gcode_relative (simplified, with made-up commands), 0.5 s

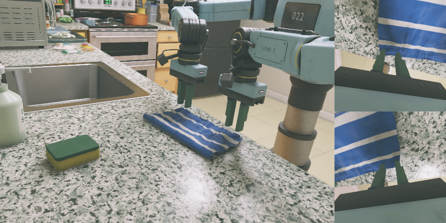R 404 -45 957, 0 0 -100, 37 -93 0, 24. L 322 120 957, 1 0 -100, 37 -93 0, 24. Camera 684 697 1255, -27 -88 -39, -96 26 8

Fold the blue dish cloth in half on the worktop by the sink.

T1 G91 G1 X2.2 Y-1.3 Z-25.9
T2 G91 G1 X-3.2 Y0.2 Z-23.6
